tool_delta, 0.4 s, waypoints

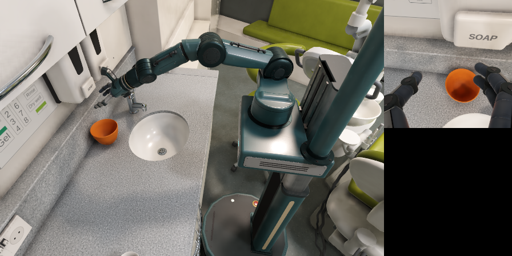R -351 544 712, -85 53 2, 1 -2 100, 67, tips 0 -41 123, 10 40 123, -10 40 123. Camera 834, 0 70 71, 100 0 0

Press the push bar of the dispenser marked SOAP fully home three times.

R513500494500500500501t500500500i500500500m500500500
